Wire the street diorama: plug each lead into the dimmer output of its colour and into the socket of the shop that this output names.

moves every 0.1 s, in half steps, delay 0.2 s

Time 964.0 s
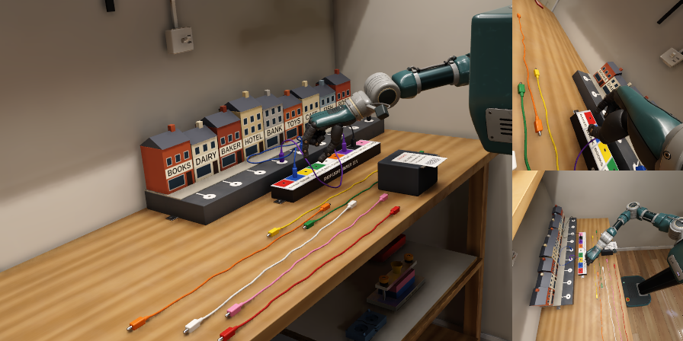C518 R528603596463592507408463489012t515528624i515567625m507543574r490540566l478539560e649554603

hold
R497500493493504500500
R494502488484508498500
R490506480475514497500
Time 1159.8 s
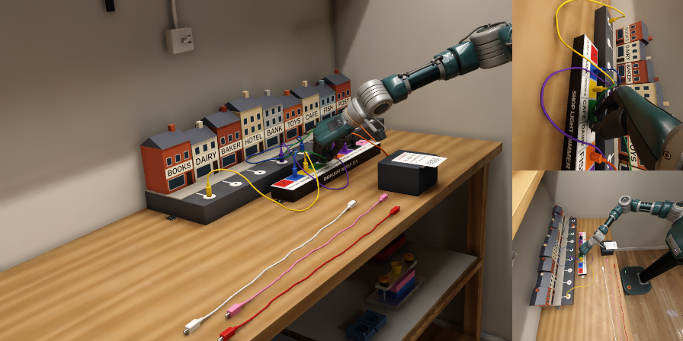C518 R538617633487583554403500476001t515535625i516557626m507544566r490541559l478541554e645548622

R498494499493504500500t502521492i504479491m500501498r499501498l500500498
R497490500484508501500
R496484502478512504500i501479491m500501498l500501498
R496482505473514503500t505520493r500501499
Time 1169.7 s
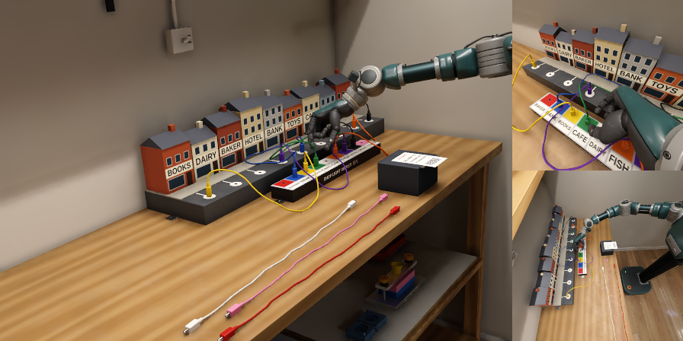C518 R536607637474586456411496545013t515527624i515567626m506543573r490540565l479539559e648554621

R576460474532504479500e555432516
R583464471532504479500
R590468469532504479500
R595474468532504479500
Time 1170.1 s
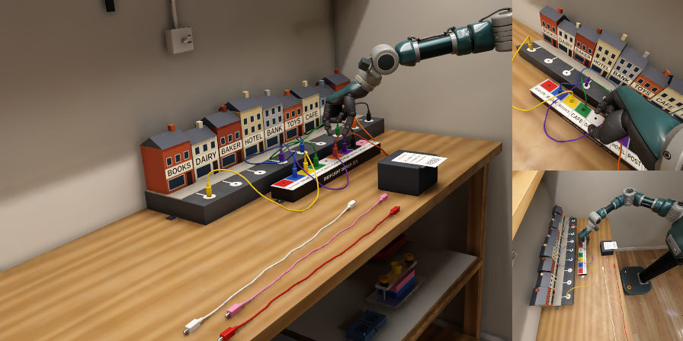C518 R549598634486597478412498547013t515527624i515567626m506543574r490540566l479539559e660539626

R597480469532504479500
R593486471531504478500
R586490471532504476500e536482499
R576496474532504476500e518488499
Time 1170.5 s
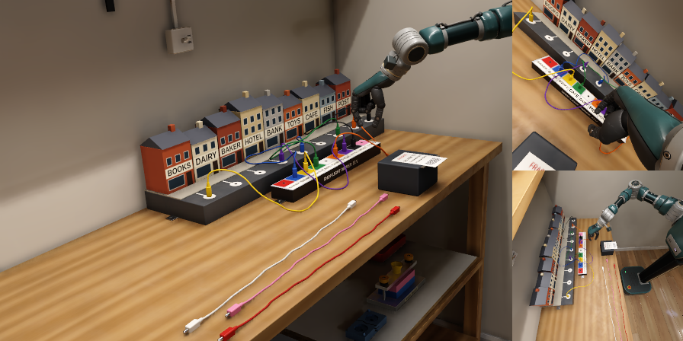C518 R569592629500600502413499550013t515527624i515567626m506543574r490540566l479539559e673532627

R566502477534504477500e506492499
R551508480531504478500
R536512484527504480500
R519512487522502484500
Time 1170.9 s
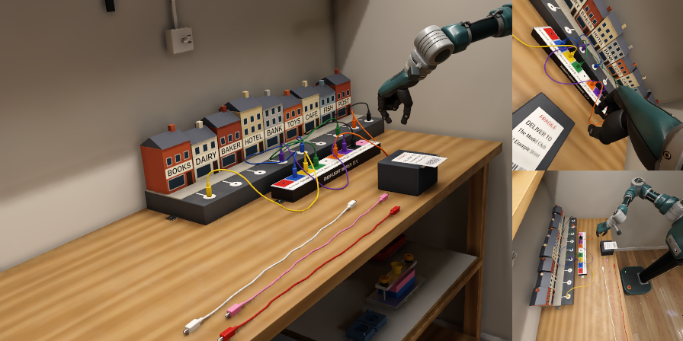C518 R586591625515596524415500552013t515527624i515567626m506543574r490540566l479539559e678529626

R509510491515502489500
R504504495509502494500
hold
hold
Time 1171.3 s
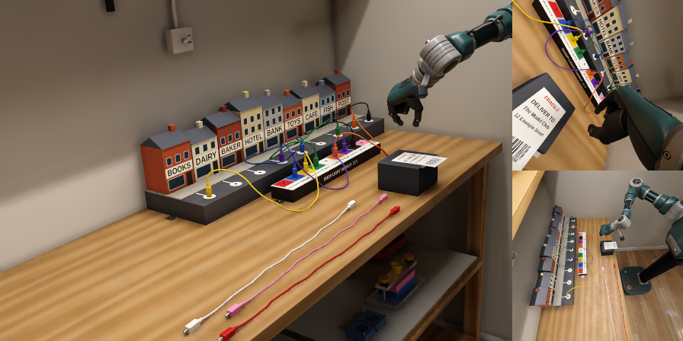C518 R591593623526589539416501554013t515527624i515567626m506543574r490540566l479539559e672530627

hold
B501503500
B502510500
B504522500
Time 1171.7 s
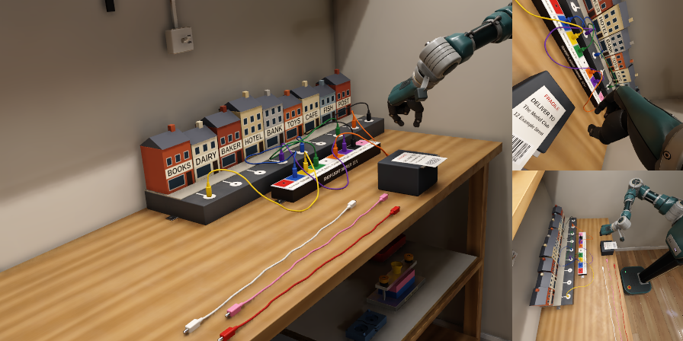C518 R591593623527588540416501555013t515527624i515567626m506543574r490540566l479539559e672530627

B507534500
R496498492501500498500 B509546500
B511554500
B512561500
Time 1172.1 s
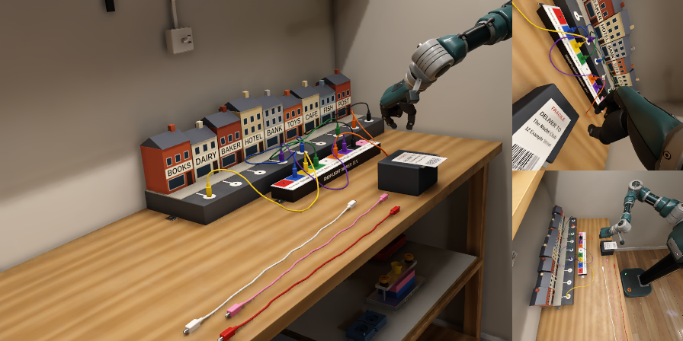C518 R584593617527588540416501555013t515527624i515567626m506543574r490540566l479539559e665530622

B513564500
B513567500
B513566500
B513565500
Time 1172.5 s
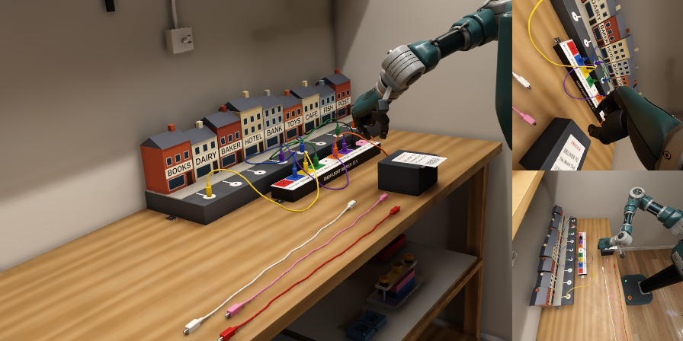C518 R563593600527588540416501555013t515527624i515567626m506543574r490540566l479539559e646530606

B512560500
B511554500
B509545500
B507535500
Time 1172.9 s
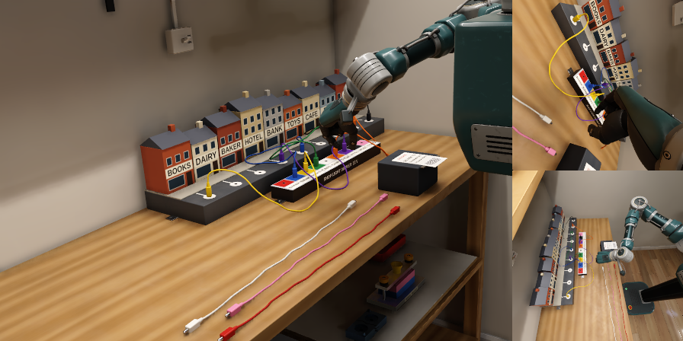C518 R542593582527587540416501555013t515527624i515567626m506543574r490540566l479539559e625530588

B504524500
B502512500
hold
hold
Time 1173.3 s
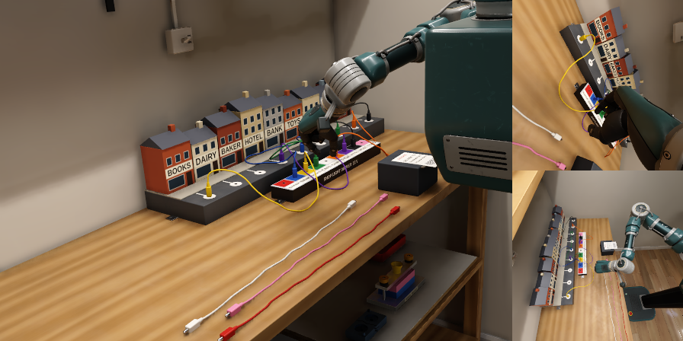C518 R532593573527587540416501555013t515527624i515567626m506543574r490540566l479539559e613530578

hold
hold
hold
hold
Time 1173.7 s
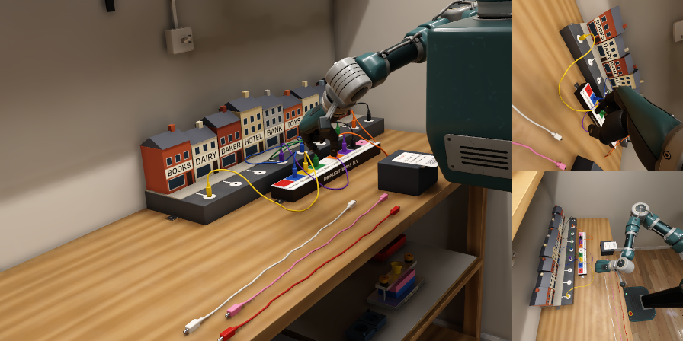C518 R533593574527588540416501555013t515527624i515567626m506543574r490540566l479539559e613530577

hold
hold
R507514493503500500500
R515530486507500497500
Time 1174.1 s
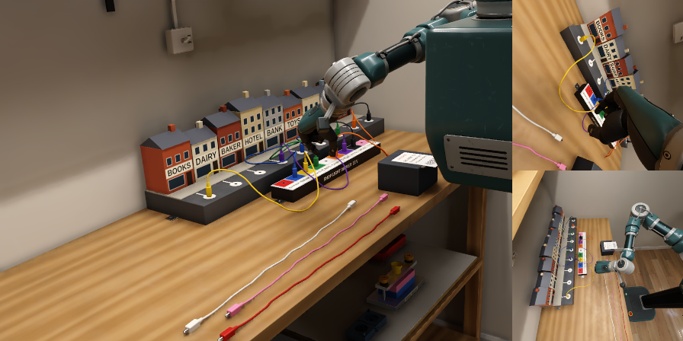C518 R532593573527588540416501555013t515527624i515567626m506543574r490540566l479539559e612530577

R531550481513500492500
R544564477521502488500
R547572480525504486500e468540499
R541570485523502485500e461536496
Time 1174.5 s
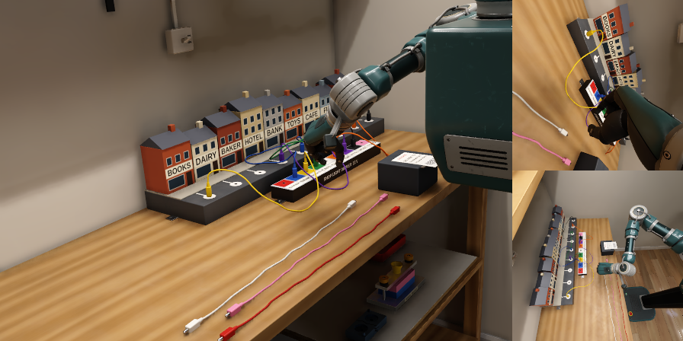C518 R537601571531584545416501555013t515527624i515567626m506543574r490540566l479539559e611533577

R528556496519502487500
R517538500514502491500
R509520501
hold
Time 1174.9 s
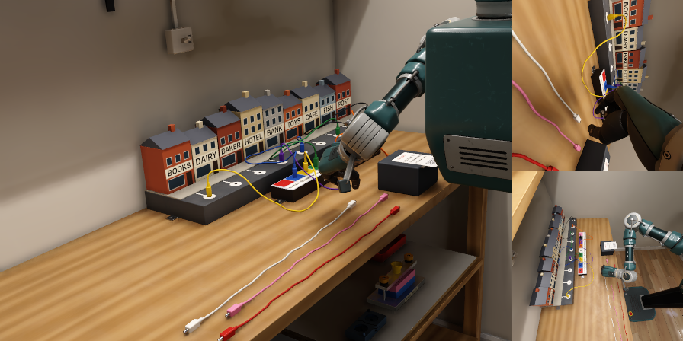C518 R544614570539572557417500556013t515527624i515567626m506543574r490540566l479539559e604540577

hold
R501498496
hold
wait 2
R501514506500496500500
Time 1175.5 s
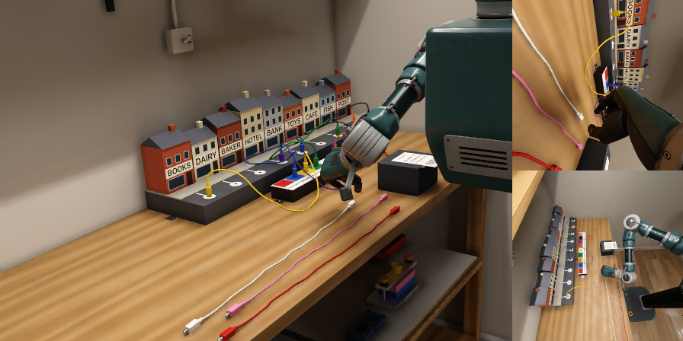C518 R545615570540571558418500557013t515527624i515567626m506543574r490540566l479539559e602542576

R502530514503490500500
R506538519503488500500
R505536516500490500500
R506530512500494500500
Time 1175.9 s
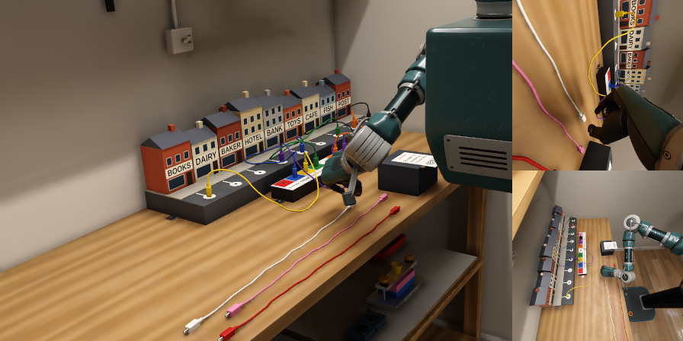C518 R545619572538570560415500553013t515527624i515567626m506543574r490540566l479539559e603543576

R506524509
R504522508500498500500
R504520508
hold
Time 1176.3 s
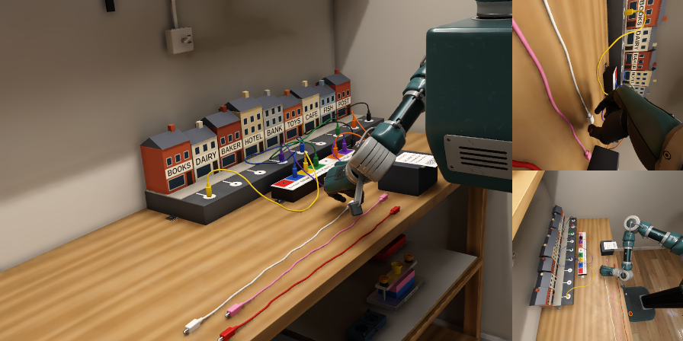C518 R546625576536570562413500550013t515527624i515567626m506543574r490540566l479539559e606545576

R501504498
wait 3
R501502498
R500504497
hold
hold
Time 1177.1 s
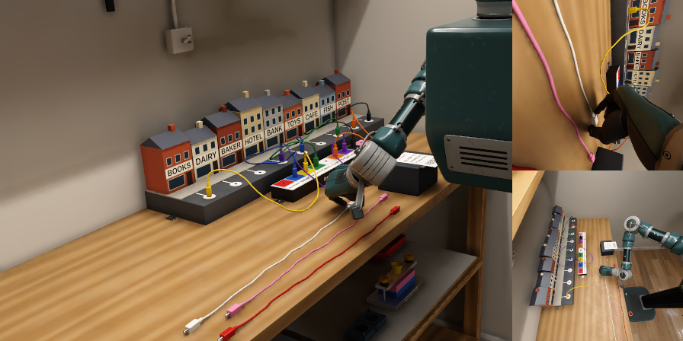C518 R547628577535570562413500549013t515527624i515566626m506543574r490540566l479539559e607546576

hold
R501502498t501505500i501494500
hold
R502500497t501505500i501494500
Rt500505500i501492499
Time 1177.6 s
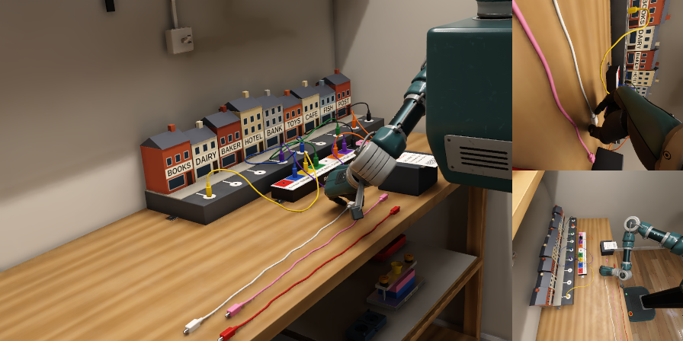C518 R547628577535570562413500549011t514529624i515565626m506543574r490540566l479539559e606546576

Rt500504500i501492499
Rt500504500i501492499
Rt500505500i501493500
Rt500505498i501493497
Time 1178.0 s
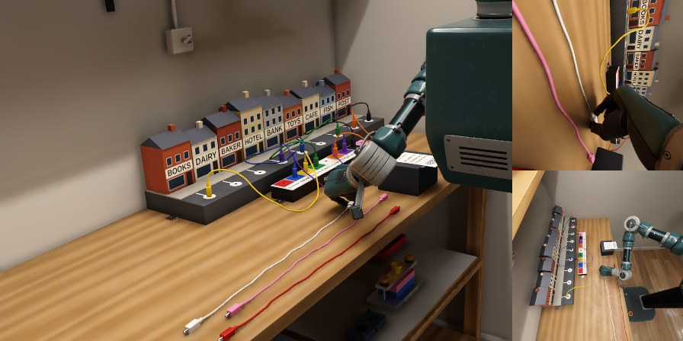C518 R547628577535570562413500549003t515534625i515560626m506543574r490540566l479539559e607546576

Rt502517493i503482492m500500497r500501498l500500498
Rt504527487i506472485r500500497
Rt504529487i506470485m500500497l501500497
Rm500500497r500500497
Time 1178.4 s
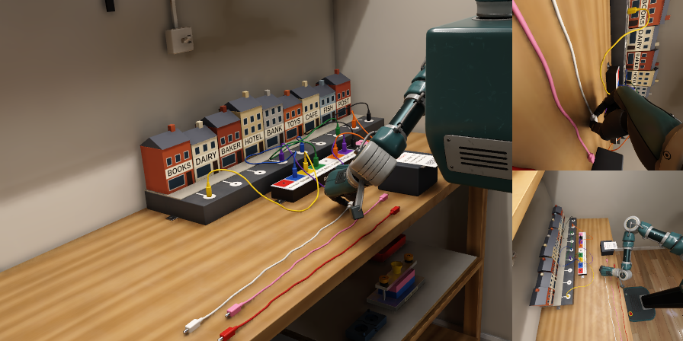C518 R547628577535570562413500549000t515536624i516557625m506544573r490540565l479539558e607546576

Rm500500497r500500497l501501497
Rt504528487m500500497
Rm500500497r500500497l500500498
Rm500500497l500500498
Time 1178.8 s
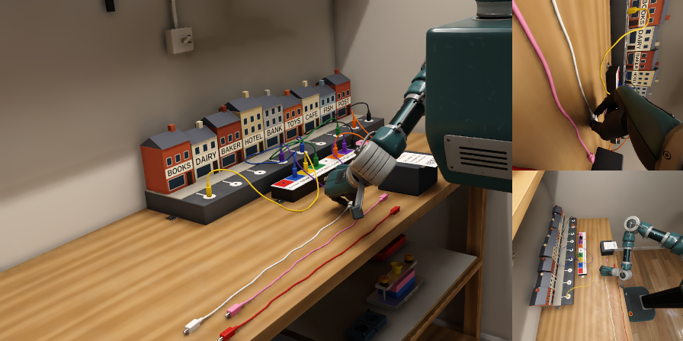C518 R547628577535570562413500549000t515537624i516557625m506544569r490540561l479540555e607546576

hold
Rm500500497r500501498l500501498
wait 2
R501486498499504504500m500501498r499501499l500501499
R502472501497508510500
R501468506497514518500t504525489i505474487
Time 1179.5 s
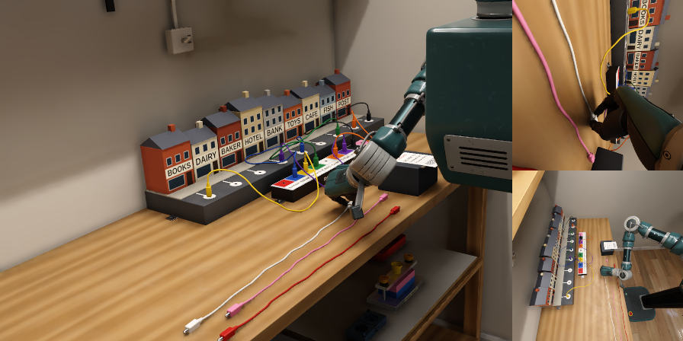C518 R547628577535570562413500549000t515537624i516557625m506544564r490541557l479541552e607546576

R503476510497520525500t503517494i504481492r500501499l500501499
R502480514497522528500t502512496i502486495m500500499
R501480518496522529500r500501499
R501480526495522531500t504512496i497486494r500501499
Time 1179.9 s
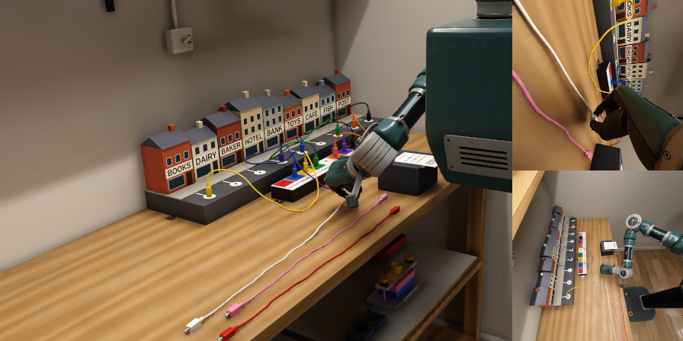C518 R547623578532576557419491557000t515537624i518557626m506545563r490542556l478542551e611545576

R503480530495524531500
R503478534496524529500
R501480536496524529500
R502480538496522529500
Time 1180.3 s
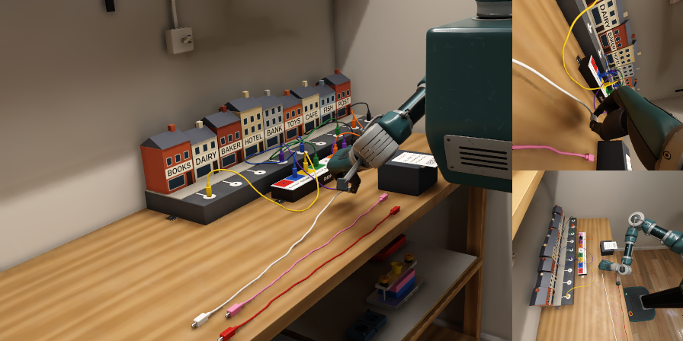C518 R547619583523583550433477570001t515536624i516557625m506545562r490543555l478542550e618545576

R504480542495522531500i502487495m500500501
R503480547495522531500e528490496
R504480550496524529500e524486498
R502480548496524529500
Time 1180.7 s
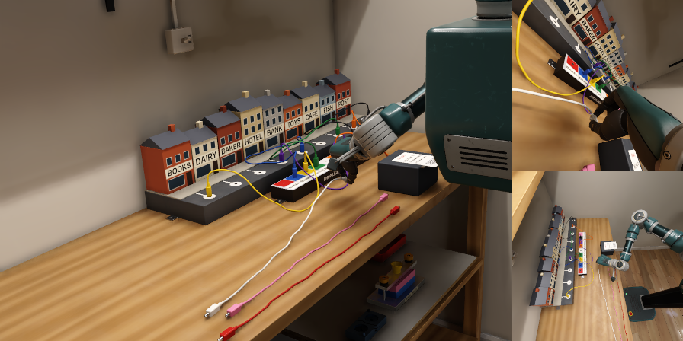C518 R547615591512589544451467581001t516535624i516557625m506545562r490543555l478542550e625544575

R502482548495522531500
R502482551495522531500
R504484552496524529500
R502486551494524528500
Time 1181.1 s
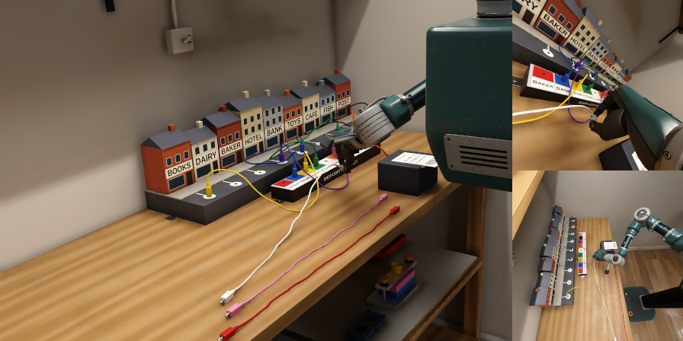C518 R547612602499592540473462588001t516535624i516557625m506545563r490543555l478542550e629542575

R502486551496522529500
R501486550495522531500
R503488547495524531500
R502490546496524529500
